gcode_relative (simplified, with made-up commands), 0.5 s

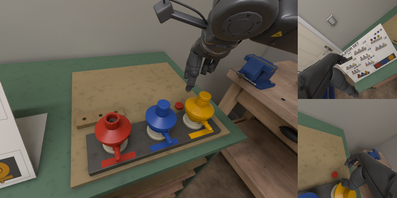R 450 -270 130, -1 0 -100, 80 -60 -1, 42, tips 15 18 124, 24 75 125, 7 75 125, -10 40 66, -21 40 59. L 329 401 333, 0 0 -100, -100 0 0, 96, tips 15 12 123, 21 -106 124, 4 -106 125, -13 -107 122, -28 -104 102. Base. Head -22 30. Camera 204 -33 345, 66 -32 -68, -36 -93 9

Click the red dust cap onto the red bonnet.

T1 G91 G1 X1.6 Y-0.5 Z-65.8 A-0.3 B-0.3 C-9.1 S41.9
